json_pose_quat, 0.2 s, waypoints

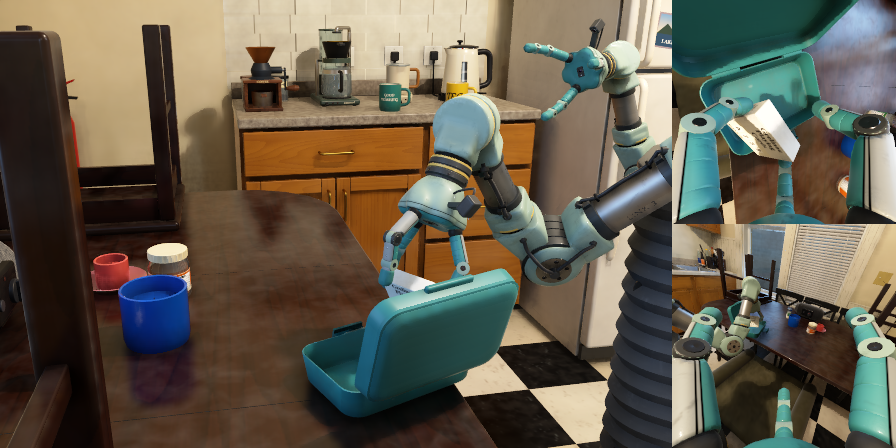R 417 -95 360, 28 96 -7, 90 -29 -34, 142, tips 0 -82 147, 71 41 147, -71 41 147. L 421 512 127, 10 51 -85, 15 84 52, 77, tips 0 44 147, 43 -22 147, -42 -22 147. Camera 55 1215 464, 54 -79 -30, -83 -56 0
{"right": {"position": [0.417, -0.095, 0.360], "rotation": [0.497, -0.652, -0.332, -0.467], "gripper": 0.142, "thumb": [0.000, -0.082, 0.147], "index": [0.071, 0.041, 0.147], "middle": [-0.071, 0.041, 0.147]}, "left": {"position": [0.421, 0.512, 0.127], "rotation": [0.029, 0.085, 0.959, 0.268], "gripper": 0.077, "thumb": [0.000, 0.044, 0.147], "index": [0.043, -0.022, 0.147], "middle": [-0.042, -0.022, 0.147]}}

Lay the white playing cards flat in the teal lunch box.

{"right": {"position": [0.418, -0.095, 0.360]}, "left": {"position": [0.416, 0.513, 0.125], "rotation": [0.024, 0.081, 0.960, 0.266], "gripper": 0.062, "index": [0.008, -0.016, 0.138], "middle": [-0.010, -0.016, 0.139]}}
